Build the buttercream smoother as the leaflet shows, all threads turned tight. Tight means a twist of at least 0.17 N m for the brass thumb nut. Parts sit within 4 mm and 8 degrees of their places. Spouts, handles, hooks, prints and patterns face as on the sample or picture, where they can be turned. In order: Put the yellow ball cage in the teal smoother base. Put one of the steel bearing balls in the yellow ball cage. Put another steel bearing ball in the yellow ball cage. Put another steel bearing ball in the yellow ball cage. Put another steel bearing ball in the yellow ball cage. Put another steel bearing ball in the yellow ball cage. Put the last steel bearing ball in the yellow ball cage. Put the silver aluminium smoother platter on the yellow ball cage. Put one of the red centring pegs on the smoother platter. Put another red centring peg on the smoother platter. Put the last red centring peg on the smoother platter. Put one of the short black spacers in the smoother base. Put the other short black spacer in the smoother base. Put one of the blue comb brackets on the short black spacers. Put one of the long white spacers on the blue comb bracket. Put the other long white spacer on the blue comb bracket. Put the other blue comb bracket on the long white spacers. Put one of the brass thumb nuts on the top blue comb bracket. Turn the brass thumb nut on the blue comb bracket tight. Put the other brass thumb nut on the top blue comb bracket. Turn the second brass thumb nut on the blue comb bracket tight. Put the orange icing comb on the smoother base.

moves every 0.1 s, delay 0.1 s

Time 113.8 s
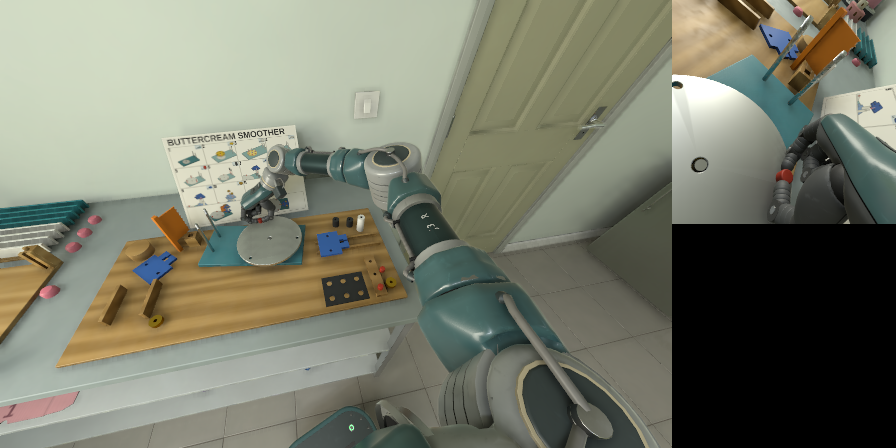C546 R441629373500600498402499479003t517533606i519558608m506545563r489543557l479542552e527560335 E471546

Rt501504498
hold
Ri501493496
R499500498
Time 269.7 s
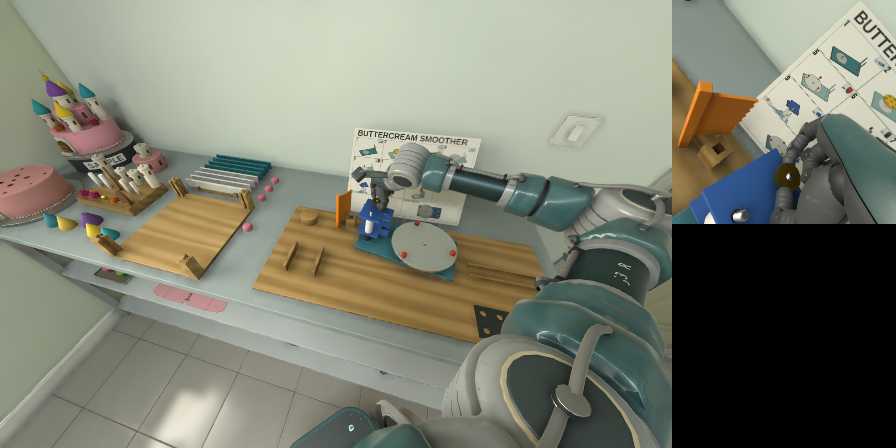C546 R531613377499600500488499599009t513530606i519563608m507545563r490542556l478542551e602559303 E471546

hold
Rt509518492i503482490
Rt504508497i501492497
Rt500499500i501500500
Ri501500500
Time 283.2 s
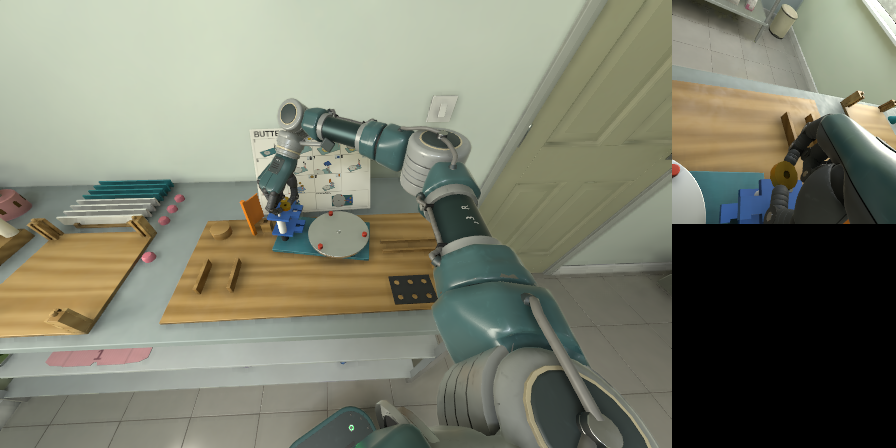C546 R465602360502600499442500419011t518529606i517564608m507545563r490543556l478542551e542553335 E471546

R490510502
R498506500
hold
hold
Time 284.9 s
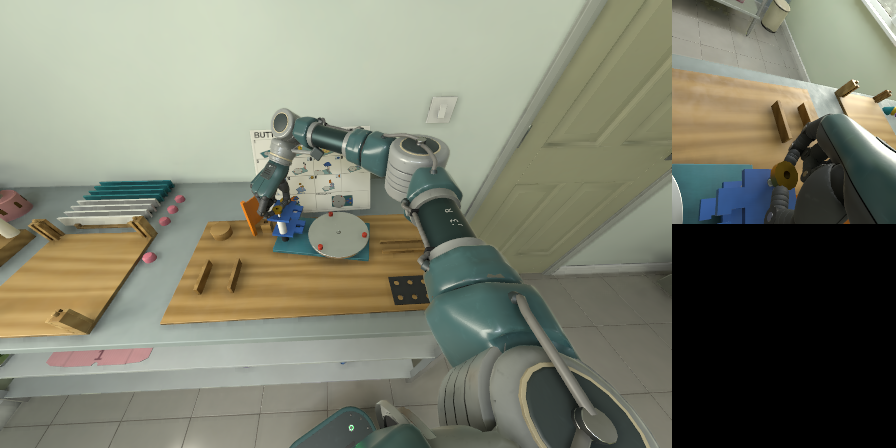C546 R460608362500600499440499420011t517528606i518564607m507545563r490543556l478542551e535556335 E471546

hold
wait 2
R500500498
hold
hold
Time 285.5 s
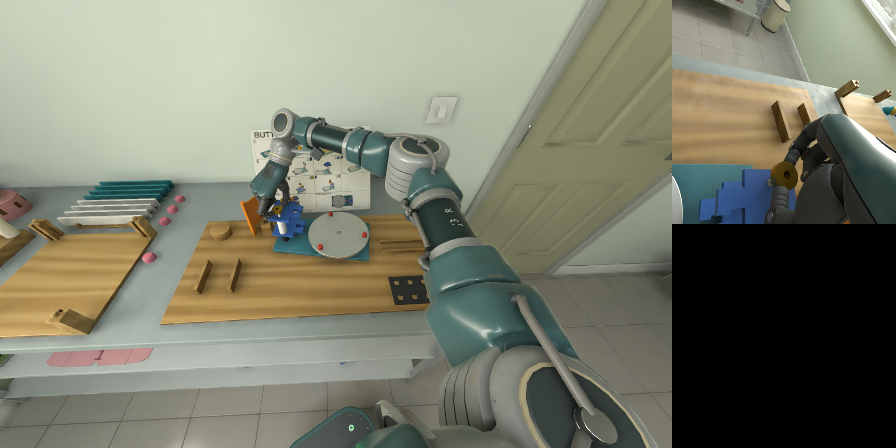C546 R460608362500600499440499420011t517528606i518564607m507545563r490543556l478542551e536556335 E471546

R499501499
R499501498
hold
R499500497
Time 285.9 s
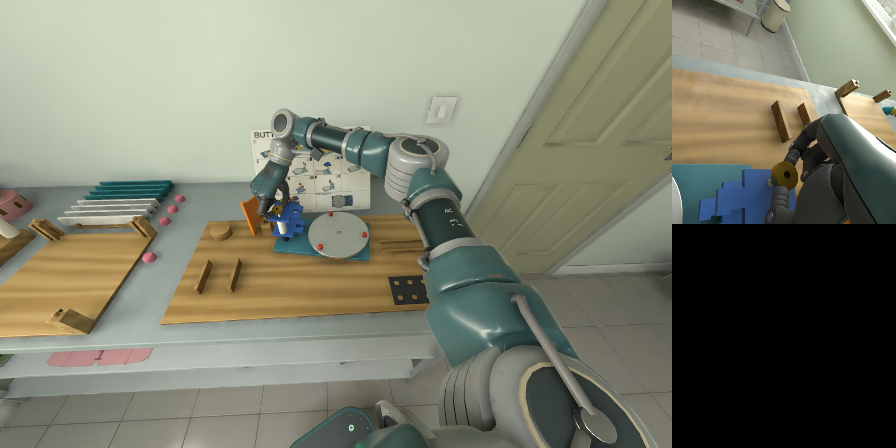C546 R460608362500600499440499420011t517528606i518564607m507545563r490543556l478542551e535556335 E471546

R500500497
R501500497
R502500498
hold
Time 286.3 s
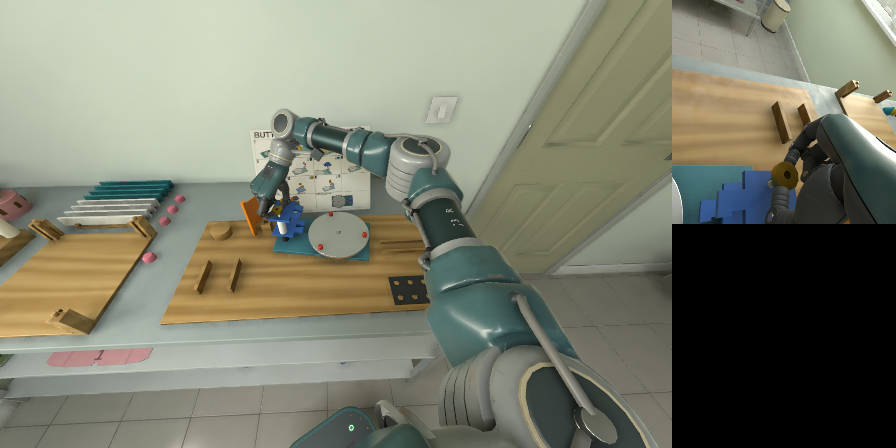C546 R460608362500600499440499420011t517528606i518564607m507545563r490543556l478542551e536556335 E471546

R501501500
hold
R499500501
hold
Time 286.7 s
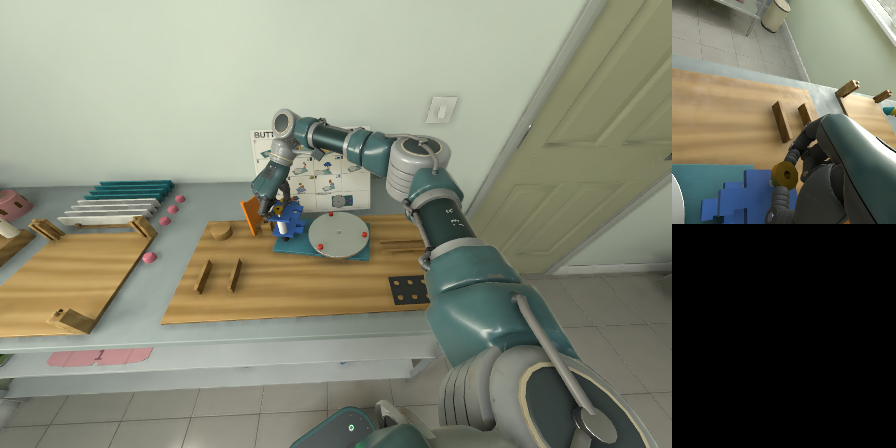C546 R460608362500600499440499420011t517528606i518564607m507545563r490543556l478542551e536556335 E471546

R497501499
hold
R498499496
R499499496
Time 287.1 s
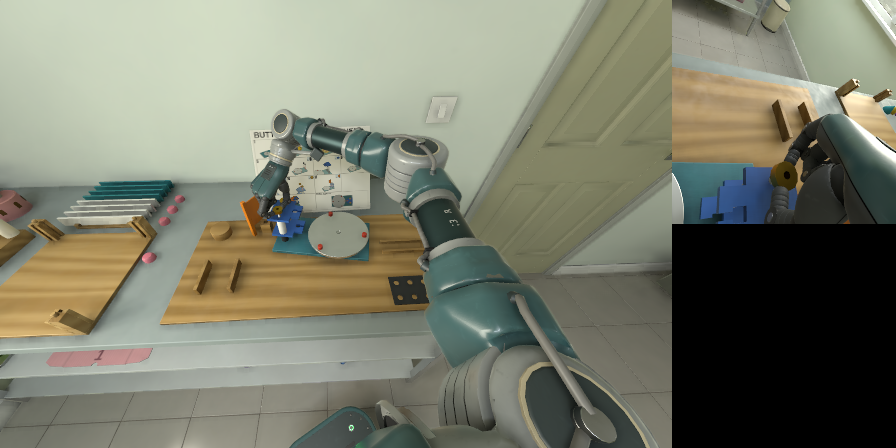C546 R460608363500600499440499420011t517528607i518564607m507545563r490543556l478542551e535556335 E471546

R500500497
hold
hold
hold
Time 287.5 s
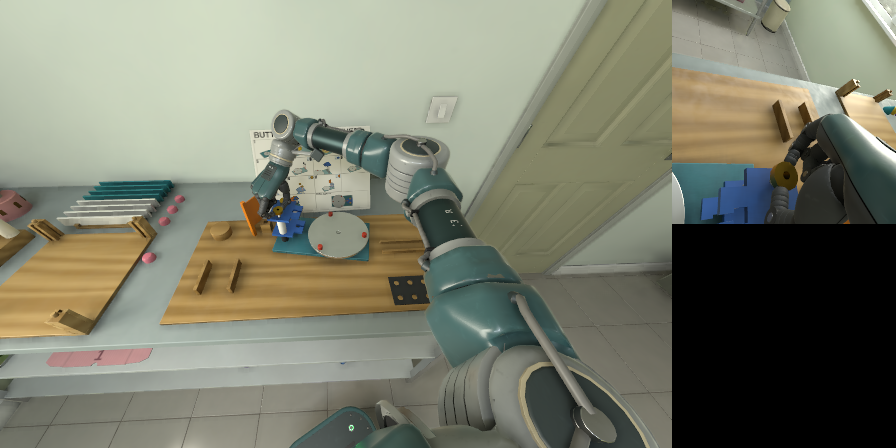C546 R460608362500600499440499420012t517528607i518564607m507545563r490543556l478542551e536557335 E471546

R499501497501500499500
R499502497
R499503497
R499504497500500499500
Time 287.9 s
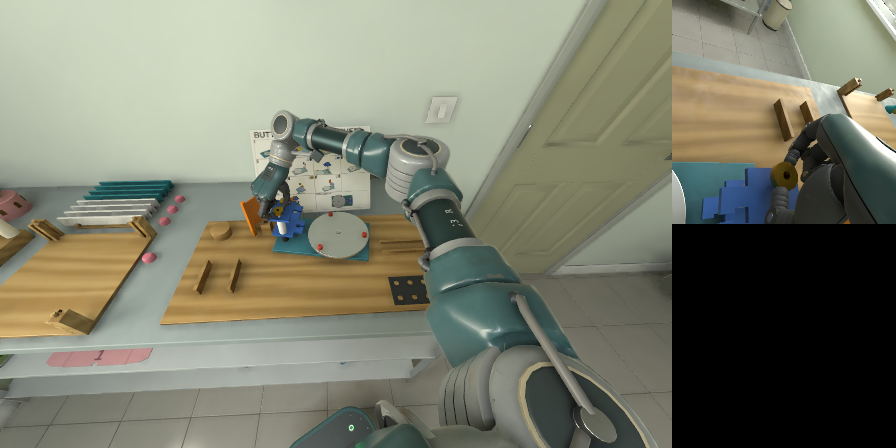C546 R460609362501600500440501420011t517528607i518564607m507545563r490543556l478542551e536557335 E471546

R499505497500500498500
R499505497
R499503497501500499500
R500499498500500500500
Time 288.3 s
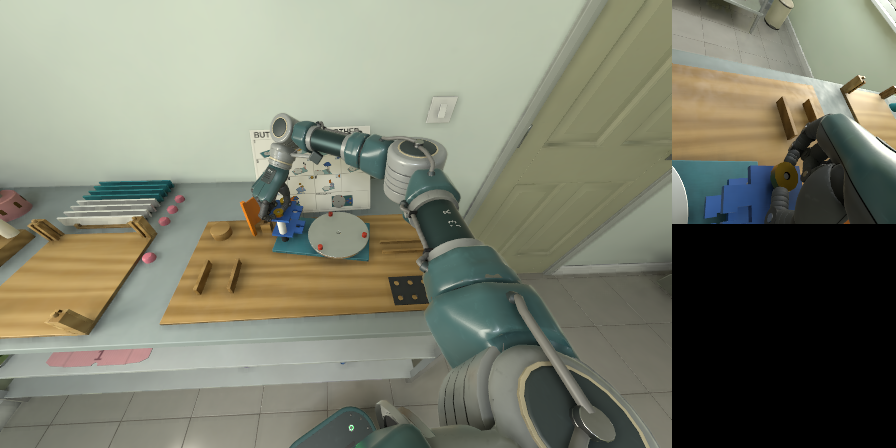C546 R460611362503600500440502420012t517528607i518563607m507545563r490543556l478542551e535557335 E471546

R499499497
R499499497t500505498i501494498
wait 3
R500499498
hold
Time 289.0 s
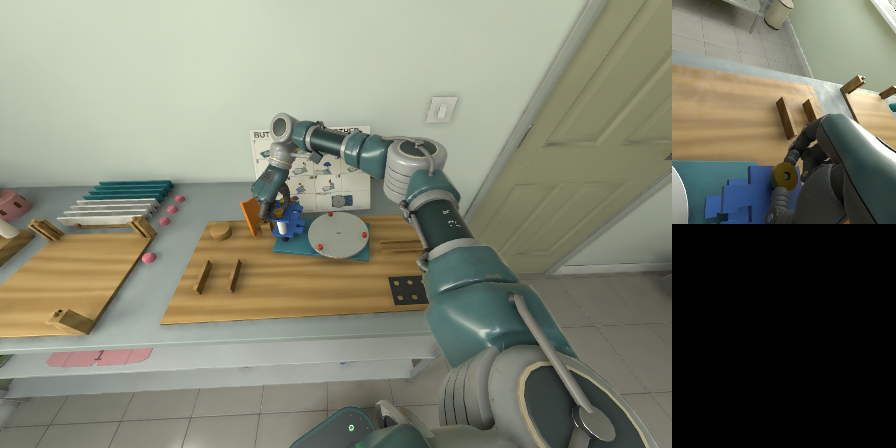C546 R460610362503600500440501420012t517528607i518564608m507545563r490543556l478542551e535557335 E471546

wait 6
Rt501505498
Rt501502499i501497499
R499500497t500499500i500500501
Ri500501500
R499500497t499498500i499502500
R499500497t500498499i500502499
Rt500497500i500503500
Rt500491501i499509500m500499504r500499502l500500502
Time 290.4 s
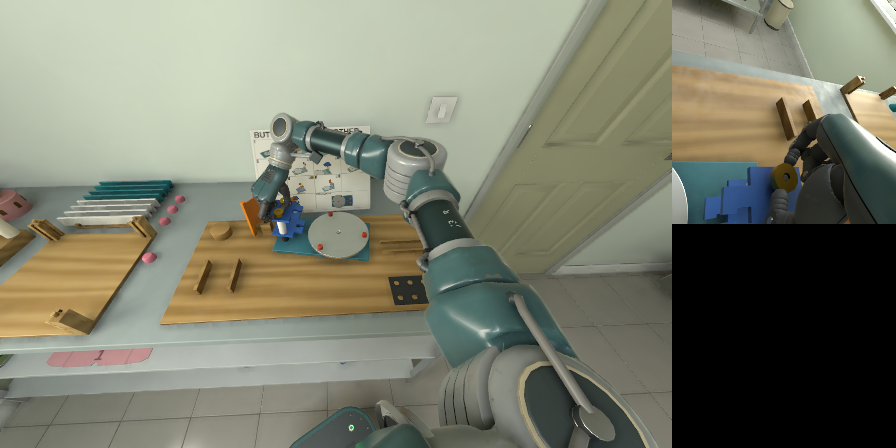C546 R460610362503600500440501420016t516525607i517566608m507545563r490543556l478542551e535557335 E471546

Rt498486503i498514503m500498507r500498506l501498505
Rt498484510i498517511m500498508r500498504l500499503
Rt499487514i499516516m500500506r500497504l500498505
Rt501491513i500508512m500501504r500498504
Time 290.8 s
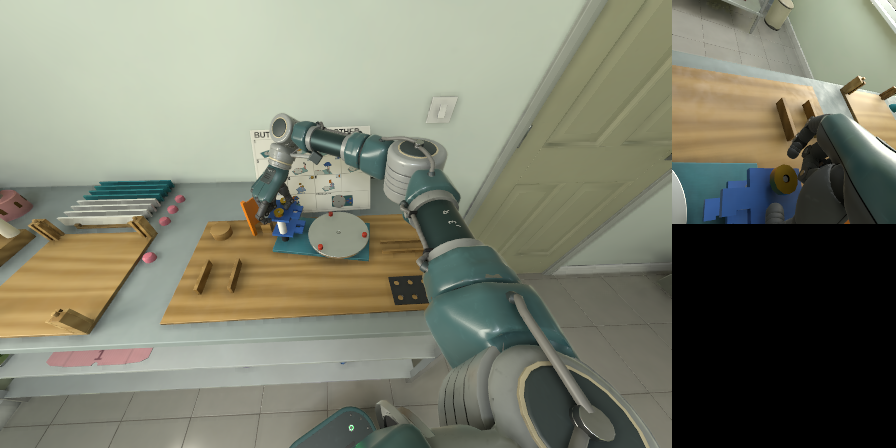C546 R460610362503600500440501420039t515509614i515584617m507543571r490541561l478540555e535557335 E471546

Ri500504505l501499503
Rt501492503
Rr500501502l501500501
R502509501499500500500t502495499l500500501
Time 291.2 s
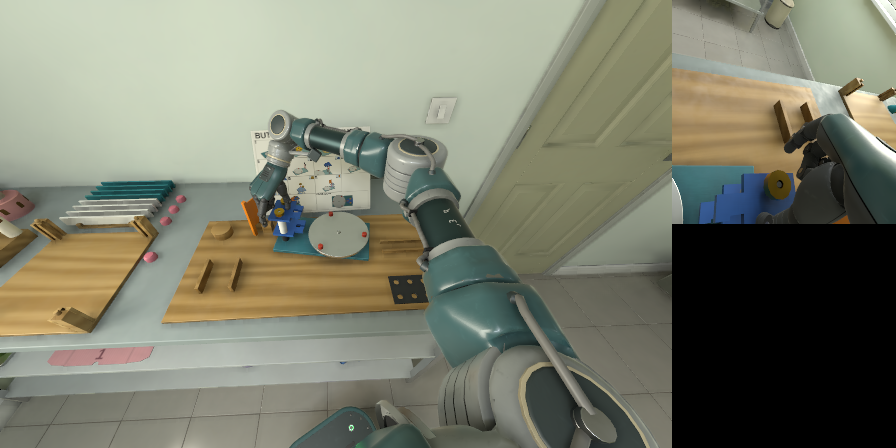C546 R460608363503600501440502420047t515506625i515591625m507544574r490539564l479539559e535556336 E471546

Rt503495498
R502508500t501496498
hold
R502505499t501498500
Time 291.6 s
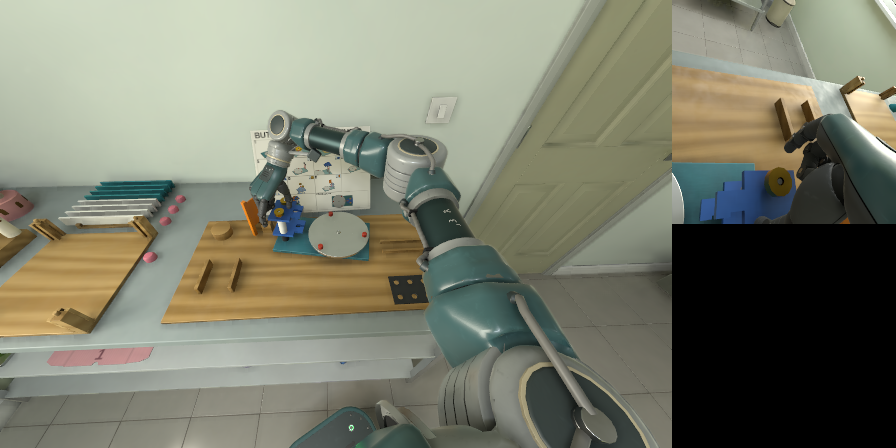C546 R460609363503600502440503420051t516502623i515592625m507544574r490540566l479539560e535556336 E471546

R502503499t501499501
R502500500t501500501
R502498500
R503496500499500501500
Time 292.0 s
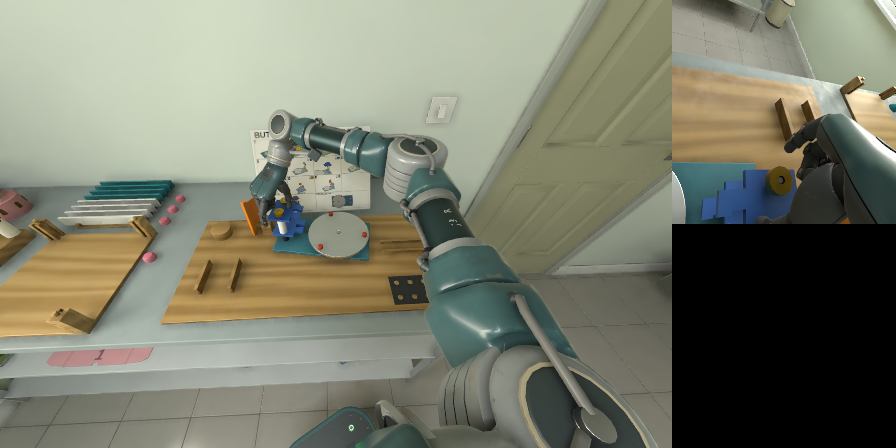C546 R460609362503600501440503420050t516503623i515592625m507544574r490540566l479539560e535556335 E471546

R503493500
R503492501t499500501
R503493501500500501500t498499501
R504495502
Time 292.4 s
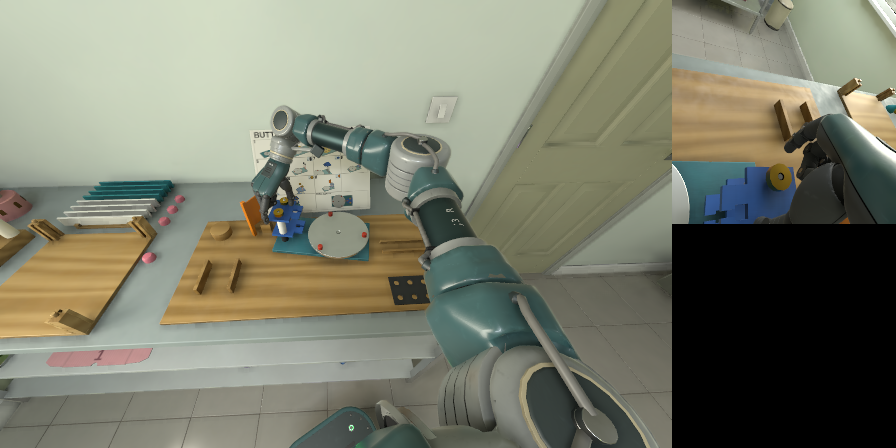C546 R461606363502600500440502420051t516502624i515592625m507544574r490540566l479539560e536556335 E471546

R505496503
R504498503
R504500503
R504500502
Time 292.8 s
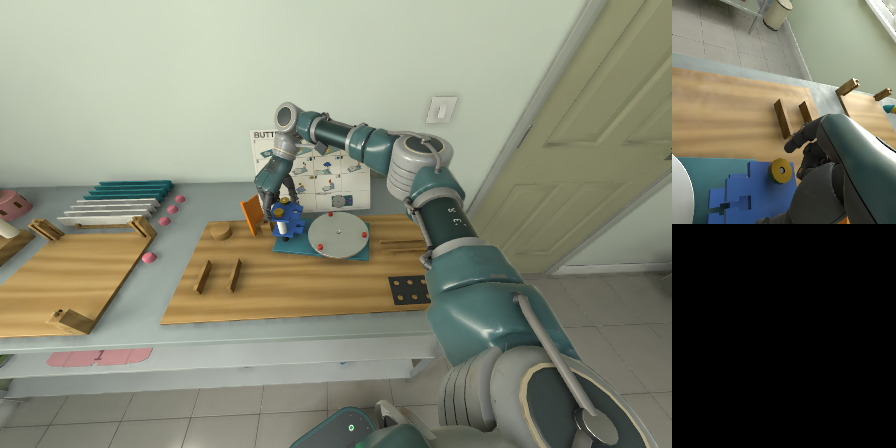C546 R463605365501600500440501420051t515501625i515592625m507544574r490540566l479539560e536555335 E471546

R504500502
hold
R501500500
R499500505
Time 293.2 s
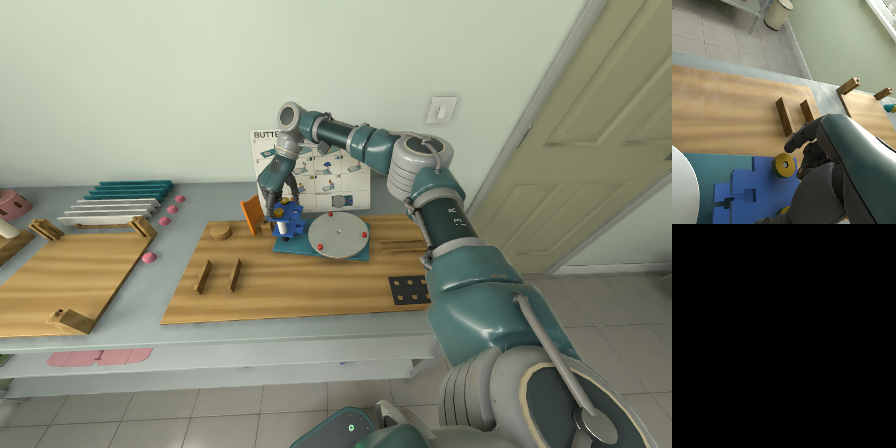C546 R465606366501600500440501420051t515501625i515592625m507544574r490540566l479539560e537556335 E471546

R497500514
R499500518
R505500518500500500500
R514500511
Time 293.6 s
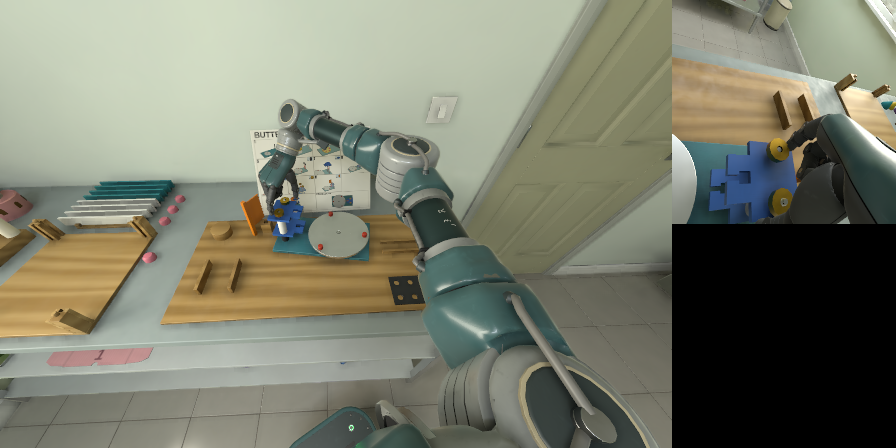C546 R464606372501600500440501420053t515501625i515595625m507544574r490540566l479539560e531556335 E471546

R520500503i501495501
R522500493i502494502
R519500482i505493502
R511501473i505498501
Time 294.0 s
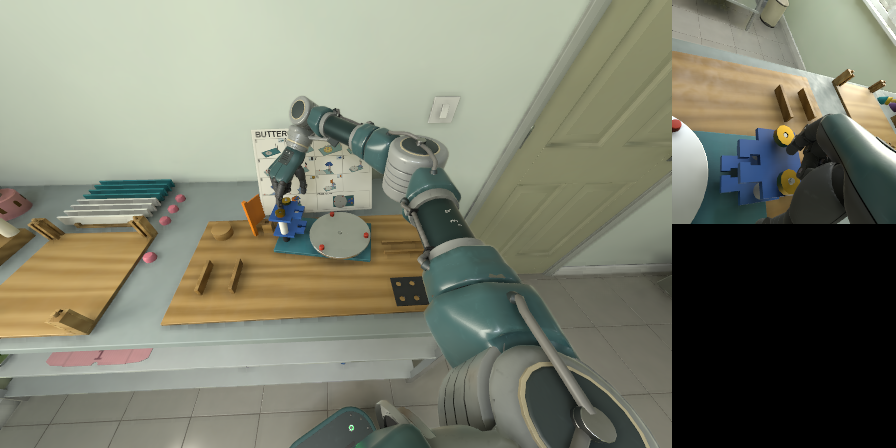C546 R471605373501600500438500421049t515501625i512587626m507544574r490540566l479539560e536556334 E471546

R497500475i504503500
R484500485i501504500
R478502495i499503499
R480501504i498503499
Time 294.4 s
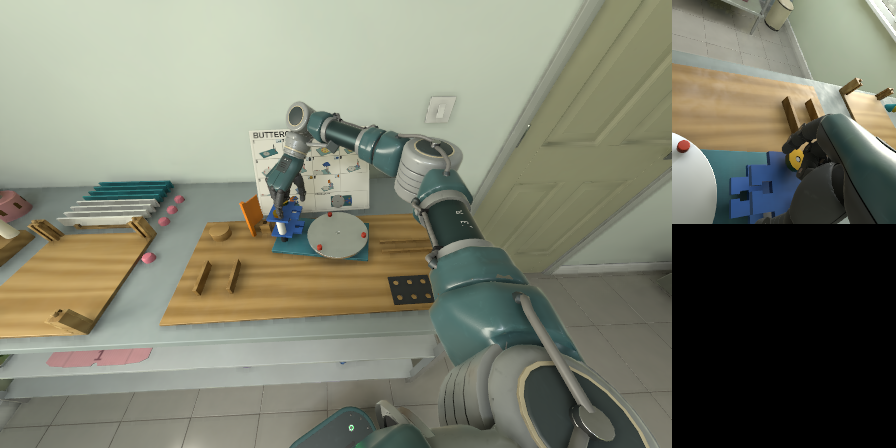C546 R468606367501600500440501420050t515501625i518589626m507544574r490540566l479539560e540557335 E471546

R486500513
R496499518i497500500
R506499517i498498500
R514499511
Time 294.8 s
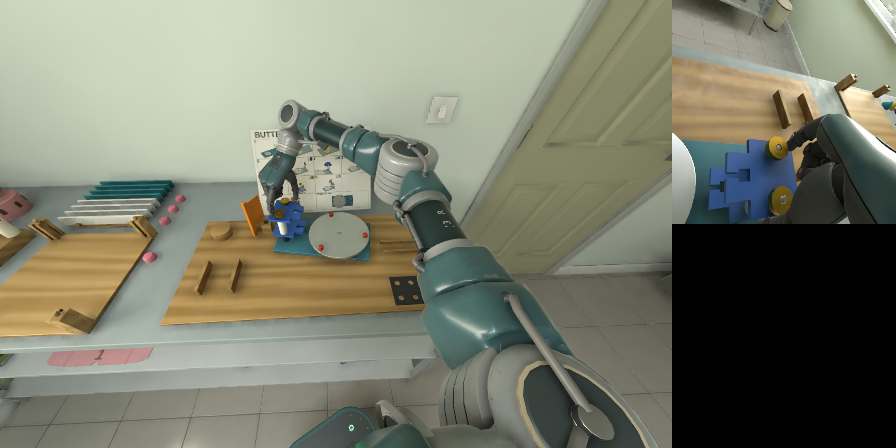C546 R465606373501600499440500420053t515501625i514595625m507544574r490540566l479539560e530557335 E471546

R519499502i500496501
R520500492i502496501
R517500482i504497501
R509501475i504502500
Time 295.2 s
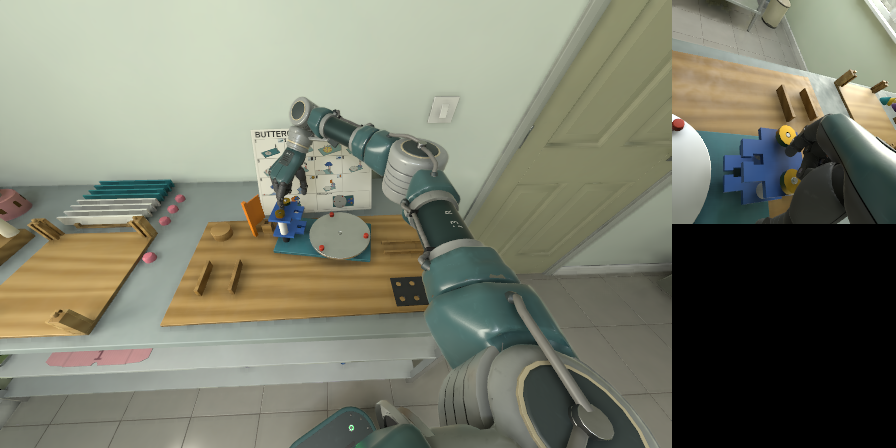C546 R471606373501600500439501421049t515501625i513586626m507544574r490540566l479539560e536557334 E471546

R495499476i503505500
R484500484
R479501494i499503500
R479501500i498503499
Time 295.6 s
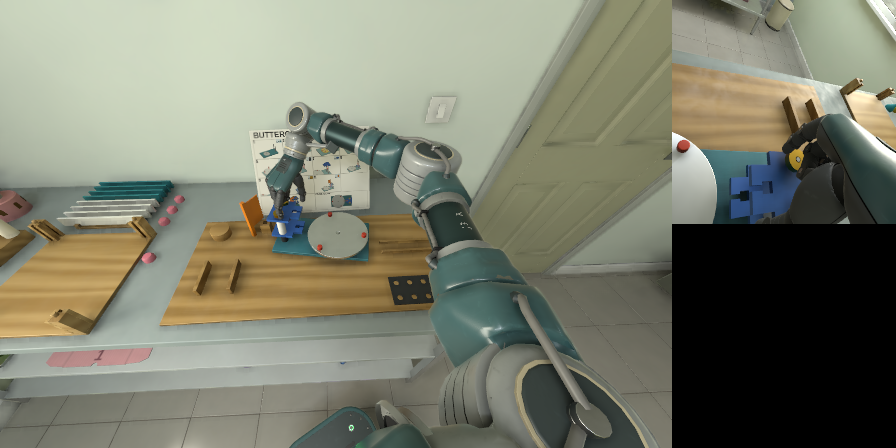C546 R468606367501600500440501420051t515501625i517590626m507544574r490540566l479539560e540558335 E471546

R483500501
R490499499
hold
R500499498
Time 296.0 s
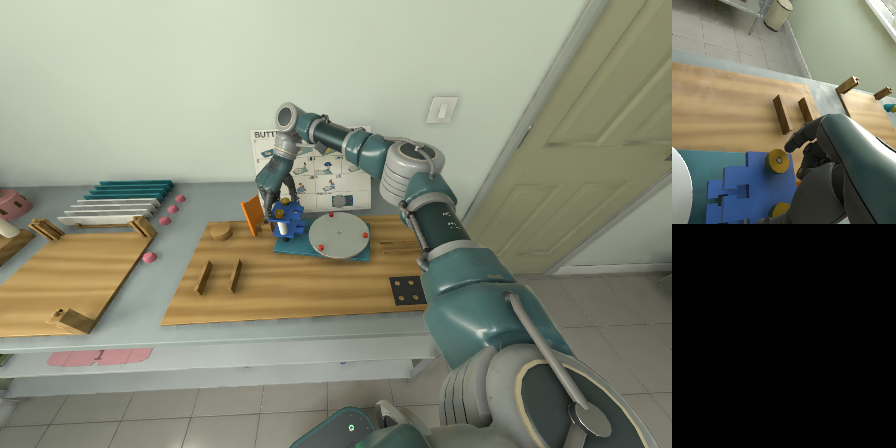C546 R463606367502600500440501420052t515501625i515592625m507544574r490540566l479539560e534559335 E471546

hold
hold
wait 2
R500499497
hold
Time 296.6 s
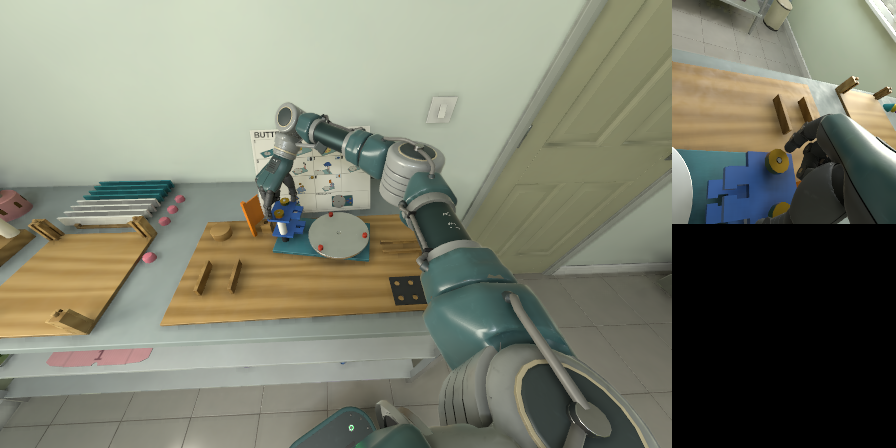C546 R463606367501600500440501420052t515501625i515592625m507544574r490540566l479539560e534559335 E471546

Re500488500
R500500498
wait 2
R502499506
R505499514
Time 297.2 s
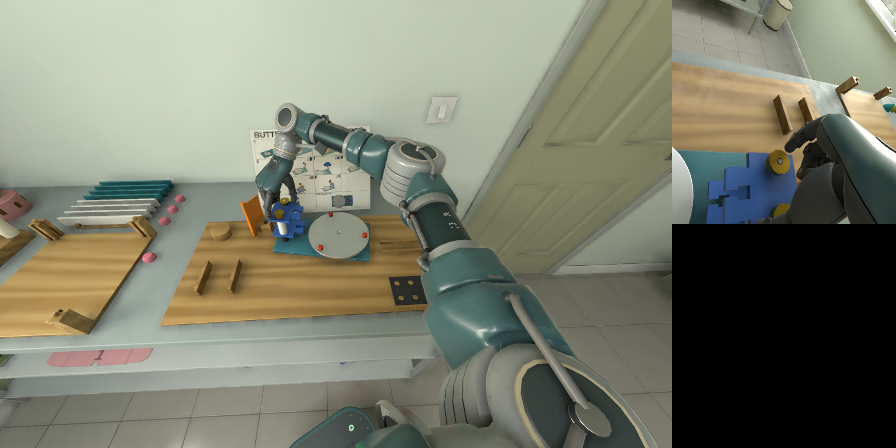C546 R463606367501600500440501420052t515501625i515592625m507544574r490540566l479539560e534559335 E471546

R508499518
R511500515
R517500508i501495501e504490501
R521500499i502493502e516490501
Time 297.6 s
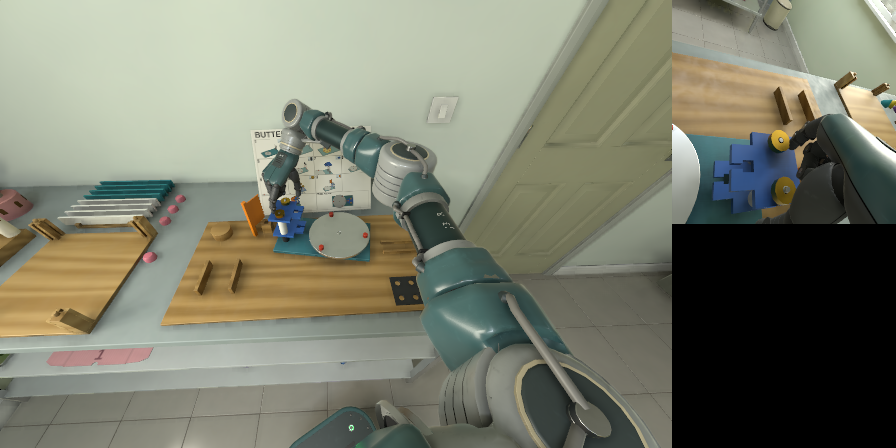C546 R467607374501600500440500420054t515501625i512597624m507544574r490540566l479539560e532558335 E471546

R521499489i504492502
R517500478i505495502
R505501475i505501501
R491500479i502503500
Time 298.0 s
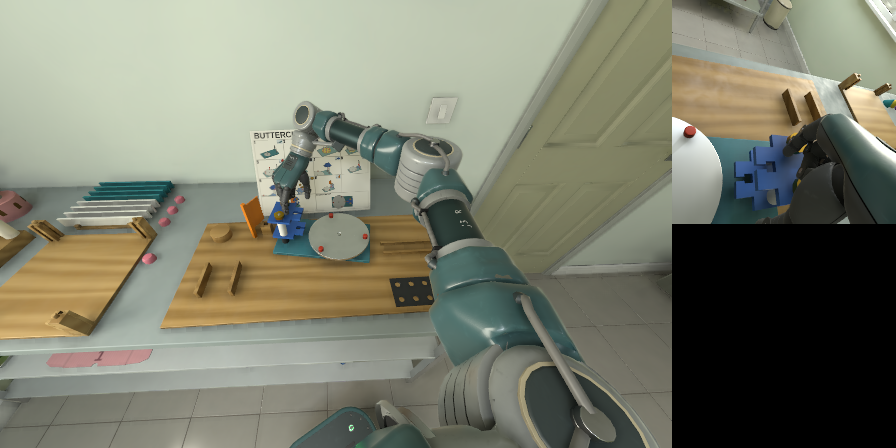C546 R473607370501600500439500420049t515501625i516587626m507544574r490540566l479539560e540557335 E471546

R481501489i499503499
R479501498
R482500509i497503499
R488499516
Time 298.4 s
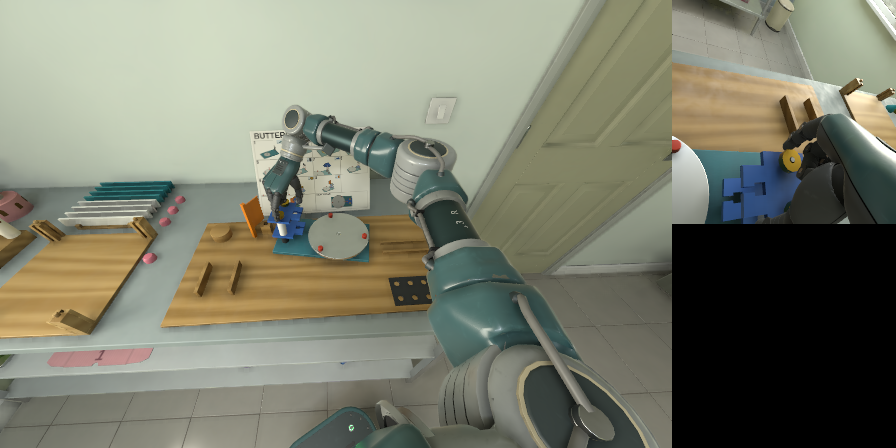C546 R466607367502600500441501420052t515501625i517593625m507544574r490540566l479539560e538557335 E471546

R499499519
R509499516
R518499508i500496501
R520499498i501495501
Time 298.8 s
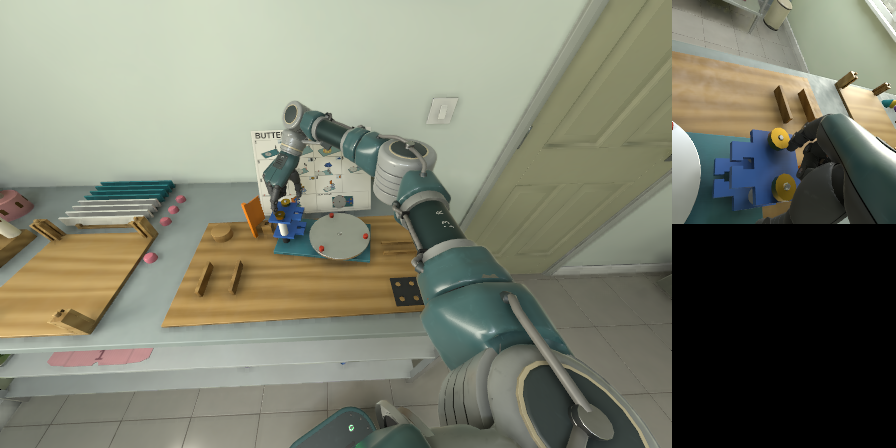C546 R467607374501600499440500420053t515501625i513595625m507544574r490540566l479539560e531558335 E471546

R518499488e525497501
R513500479i504499500e525497500
R501499477i503503500e515498499
R490500480e504501500
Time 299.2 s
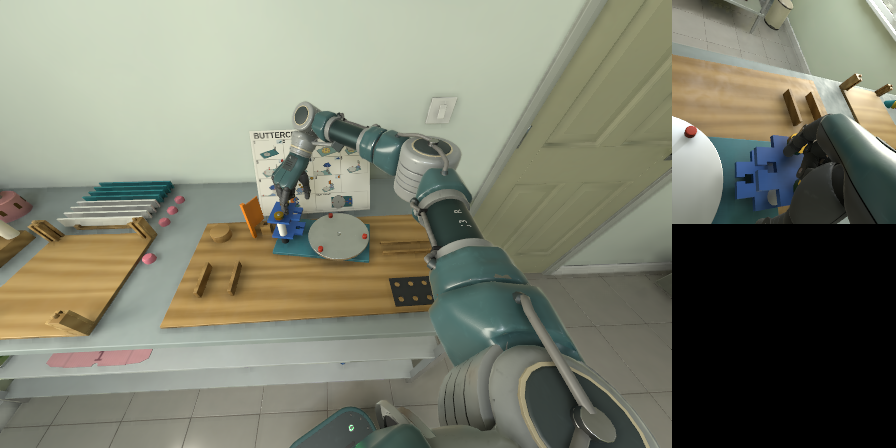C546 R472607370501600500440501420049t515501625i515587626m507544574r490540566l479539560e540557335 E471546

R482501489i500503500e490501501
R479501498i499505499
R482500508i498505499
R488500516
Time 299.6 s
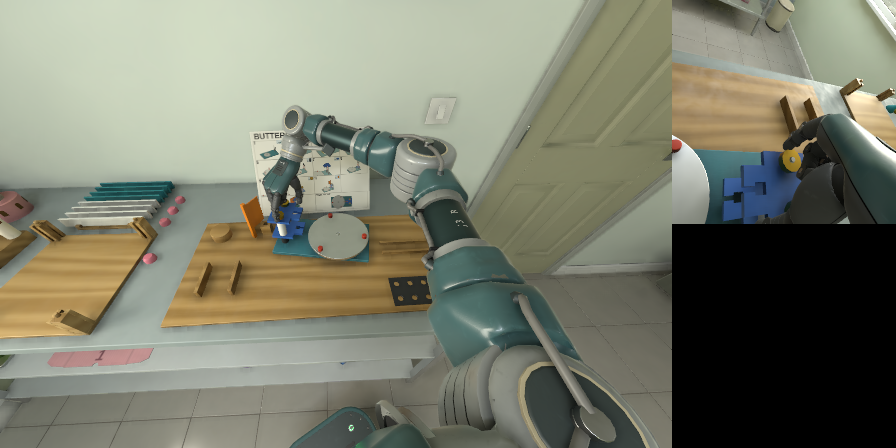C546 R466608367501600500441501419053t515501625i517594625m507544574r490540566l479539560e538557335 E471546

R499500518i498498500
R509499516
R517499508i499495501
R521499499
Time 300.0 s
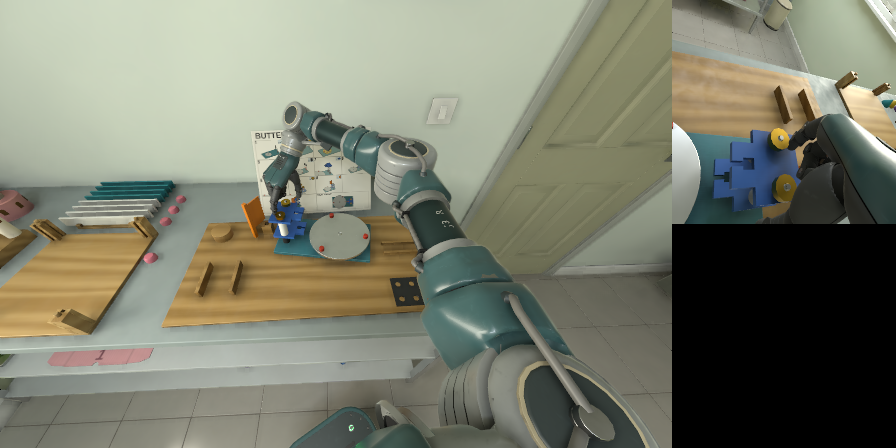C546 R467608374501600500440500420054t515501625i513596624m507544574r490540566l479539560e531557335 E471546

R519499488i502495501
R514500479i503498501
R501500476i503502500
R490500480
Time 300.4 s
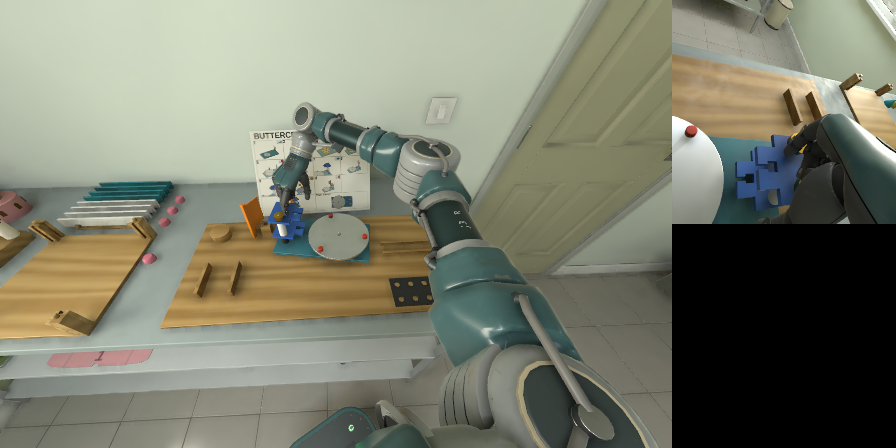C546 R472608370501600500440501420049t515501625i514587626m507544574r490540566l479539560e540557335 E471546

R482500489i501503500e490498501
R479500498i499505500e480497501
R481499508i498505499
R487500516i498501499
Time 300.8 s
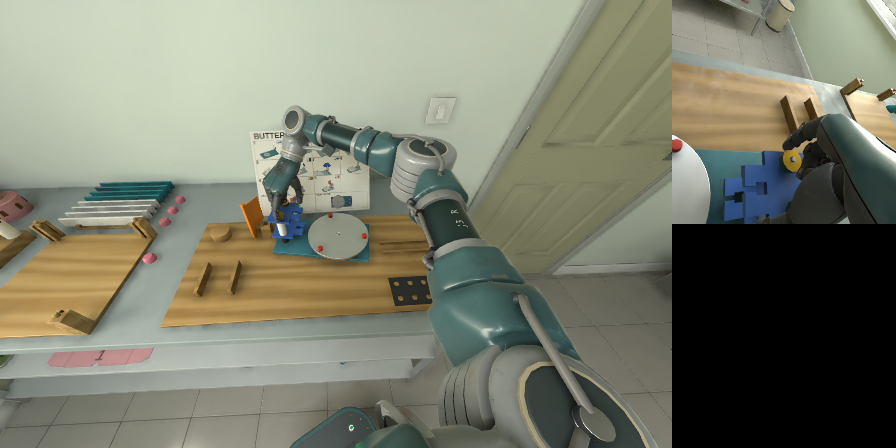C546 R466608367501600500441501419053t515501625i517594626m507544574r490540566l479539560e538557335 E471546

R499500519i498499500
R509500516i498497500
R518499508i499495501
R521499499i500493501
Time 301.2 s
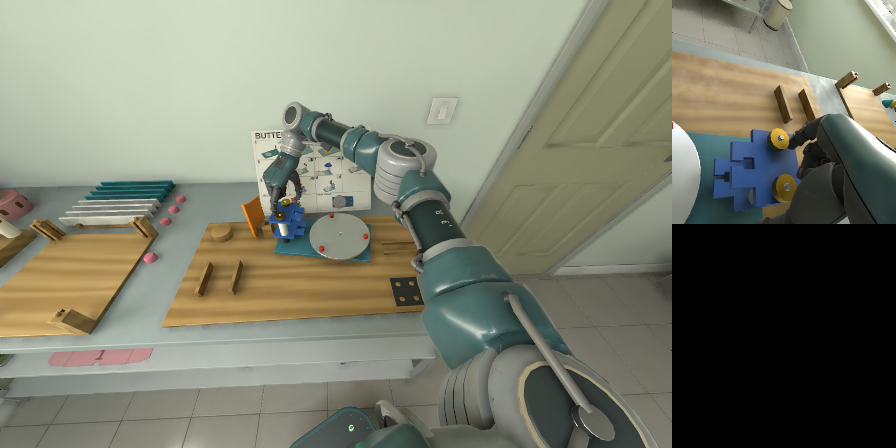C546 R466608374501600499440500420055t515501625i513598624m507544574r490540566l479539560e531557335 E471546

R524499489i503490502
R524500479i505488502
R514499471i505487502
R498500471i506487502
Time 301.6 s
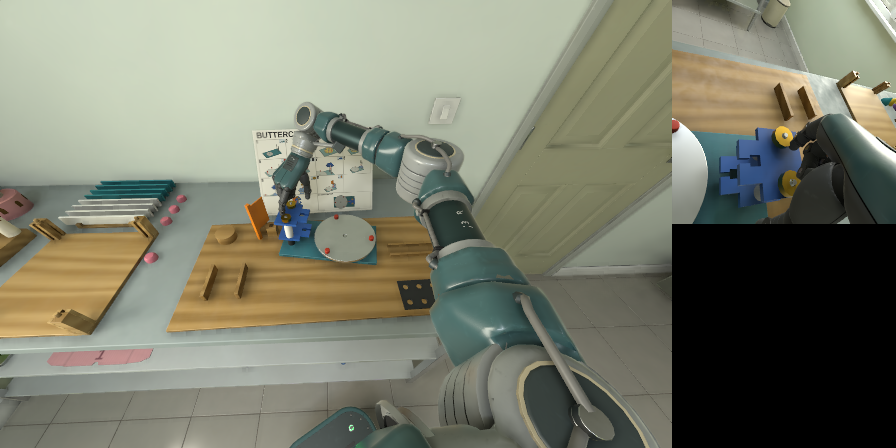C546 R474608369501600500438501421054t515501625i511596624m507544574r490540566l479539560e543557334 E471546

R481500481i506491502e485498502
R473501492i506497501e471498502
R478500497i504504501e474499500
Ri500506500e486501500
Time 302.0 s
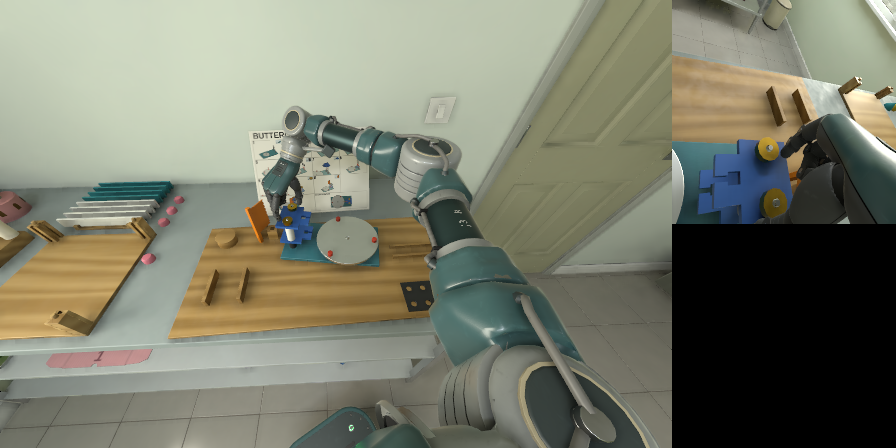C546 R465607365501600500440501420048t515501625i518584626m507544574r490540566l479539560e540557335 E471546

Rt499502500i498507499
Rt498504500i497505499
Ri498503499
R499500496t498501500i499495493
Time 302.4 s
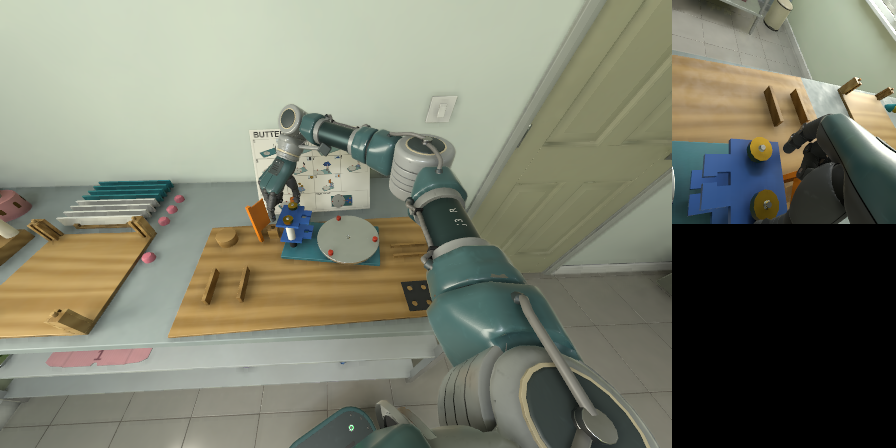C546 R465607365501600500440501420053t516500624i515591625m507544574r490540566l479539560e537556335 E471546

R500500493t499500500i500489485
R501499489i501489483
R503499485i501491490
R504500482t501506501i500502502
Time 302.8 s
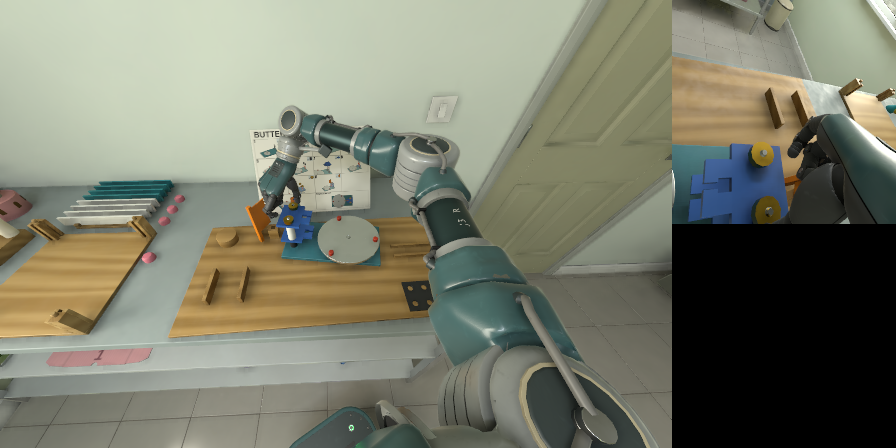C546 R465607363501600500440501420051t513495623i516578609m507544574r490540566l479539560e539556335 E471546

R505501479t503512502i500501505m500500499r500500499l500500499
R504502481t503519503i500498503m500500497r500500497l501500497
R502504484t505522503i501494500
R501506490t502517501i501494495m500500497r500500497l501501497
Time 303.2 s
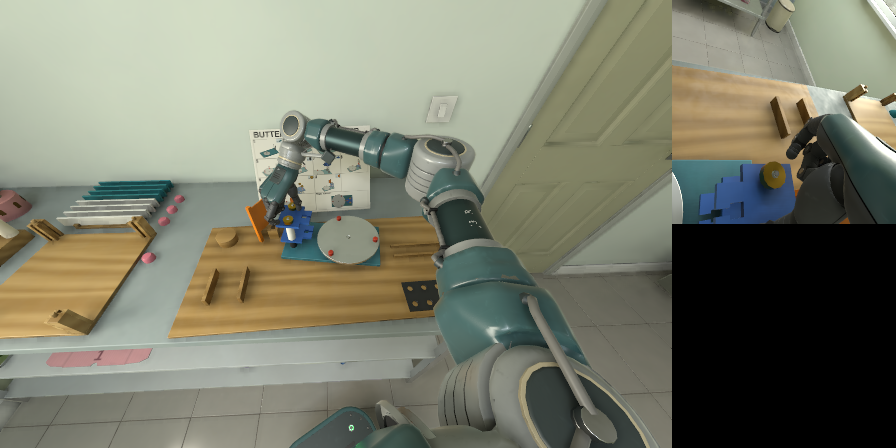C546 R467608357501600500440501420042t514503625i516576613m507544572r490540564l479539558e545556334 E471546

R501508496m500500497r500500497l501500497
R501510499t501508500i500499496m500500497r500500497l500500498
R500512499t503511495i501495497m500500497r500500497l500500498
R500513499t502512491m500500497r500500497l500500498
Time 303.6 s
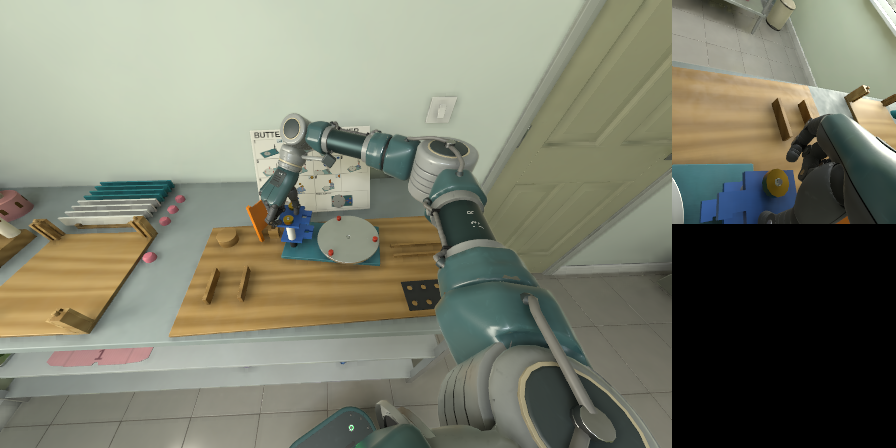C546 R467608357501600502440502420034t514509625i517571607m507544568r491540560l479539555e546557335 E471546

R500513498m500500497r500501497l500501498
Rt502510493i500498500m500500497l500501498
Rt502507495i500498500r499501499
Rt502505496m500501498r499501499l500501499
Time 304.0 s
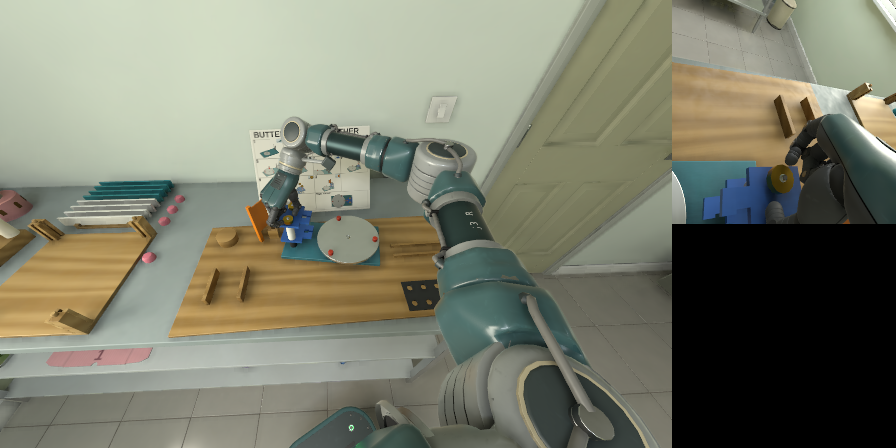C546 R467611356502600501440502420022t514518613i518566606m507544564r490541557l479541552e546558334 E471546

Rt501503496r499501499
Rt501502497r500502499l500501499
R500501498t501504496i501495500
Rt502504497i500499502m500499512r500498510l501498509e499498500
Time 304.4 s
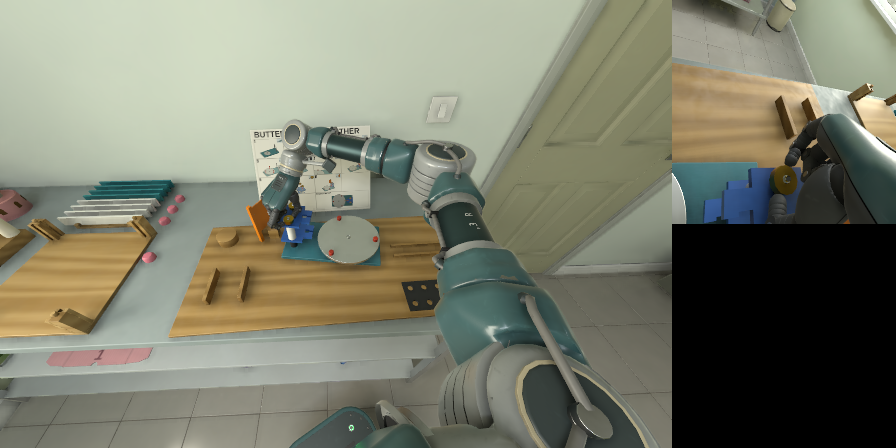C546 R468612356502600500440501420018t516522609i518565606m507545563r490542556l478542551e547558334 E471546

Rt502507498i500497502l501497509
Rt501501499i500497501
Ri500495500
Rt501510496i501493496m500500499r500501499l500500499
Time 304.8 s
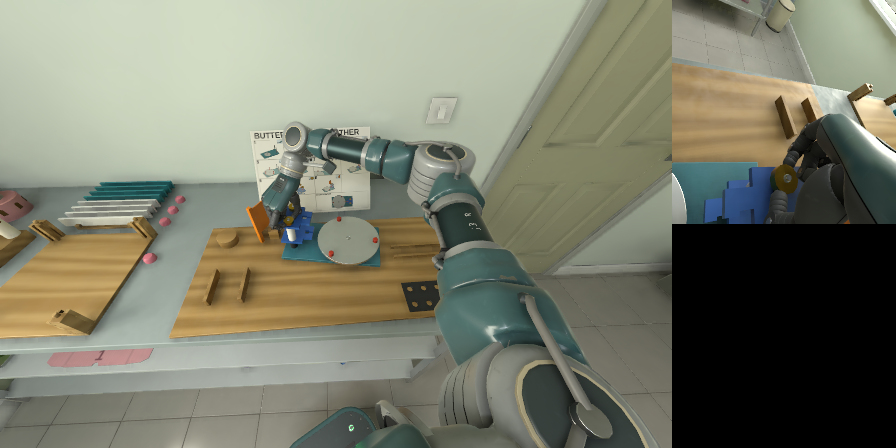C546 R468613356501600500440501420014t517524607i518561608m507544574r490540566l479539560e547559334 E471546

Rt502519492i503487492m500500497r500500497l500500497
R500499499500503500500t503526488i504481487r500500497l501500497
R500499498500515500500t503523488m500500497r500500497l501501497
R501500498500529500500t503524488i504479487m500500497r500500497
R501500499500538500500m500500497r500500497l501500498e535496493
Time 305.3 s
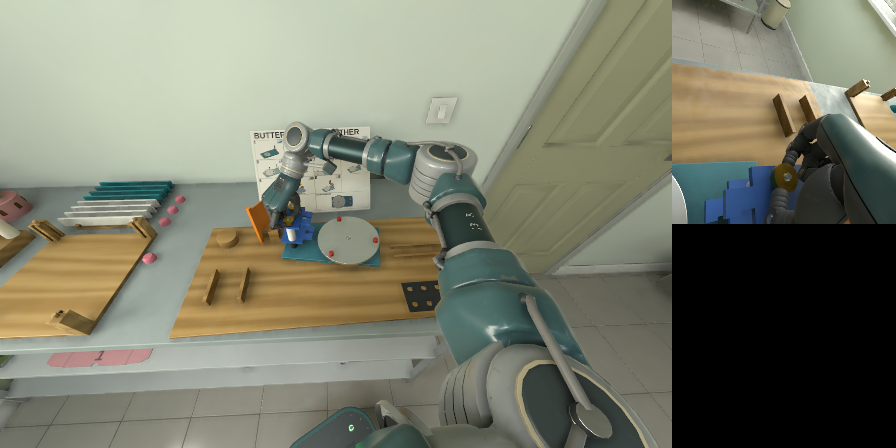C546 R468613356502600499435501424010t517527607i519561607m507544571r490540562l479539556e549559334 E471546

R501500499500540500500i504479487m500500497r500500497l500500498
R500499500500540500500
R500499500500539501500m500500497r500501497l500500498e527490491
R500499500501530501500
